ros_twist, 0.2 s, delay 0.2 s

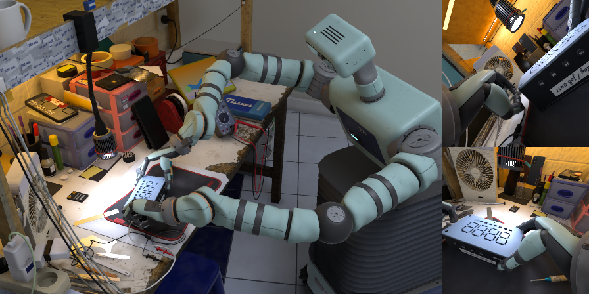R 790 -69 33, 37 47 -80, 79 -61 1, 67, tips 11 -1 105, 19 81 107, 4 76 105. L 876 53 28, 49 -32 -81, -72 37 -59, 0, tips 14 -32 90, 16 -44 92, 6 -37 55. Camera 959 904 780, -30 -78 -55, -93 36 -2

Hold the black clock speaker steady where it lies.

right_twist: {linear: {x: 0.000, y: 0.000, z: 0.000}, angular: {x: 0.00, y: 0.00, z: 0.00}}
right_gripper: {position: 0.052}
right_thumb: {thumb_x: 0.000, thumb_y: 0.000, thumb_z: 0.000}
right_index: {index_x: 0.000, index_y: 0.000, index_z: 0.000}
right_middle: {middle_x: 0.000, middle_y: 0.000, middle_z: 0.000}
left_twist: {linear: {x: 0.001, y: -0.001, z: 0.002}, angular: {x: -0.27, y: -0.39, z: -0.01}}
left_gripper: {position: 0.001}
left_thumb: {thumb_x: 0.004, thumb_y: -0.014, thumb_z: -0.005}
left_index: {index_x: 0.000, index_y: 0.008, index_z: -0.005}
left_middle: {middle_x: 0.000, middle_y: 0.000, middle_z: 0.000}
